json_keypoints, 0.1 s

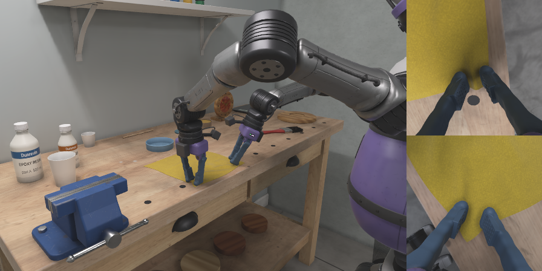R 482 248 899, 28 31 -91, 74 -67 0, 18. L 476 443 896, 0 -8 -100, -100 -5 0, 16. Camera -90 992 1273, 66 -69 -30, -72 -69 0
{"right": {"points": [448.1, 210.6, 1007.6, 467.8, 260.7, 898.7, 496.4, 235.1, 898.9]}, "left": {"points": [475.3, 453.2, 1015.9, 457.8, 442.3, 896.3, 494.1, 444.1, 896.3]}}

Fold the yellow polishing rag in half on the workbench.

{"right": {"points": [448.6, 214.5, 1005.6, 470.6, 262.8, 896.7, 494.9, 240.8, 896.8]}, "left": {"points": [475.8, 453.7, 1012.9, 461.5, 442.6, 893.4, 490.3, 444.0, 893.3]}}
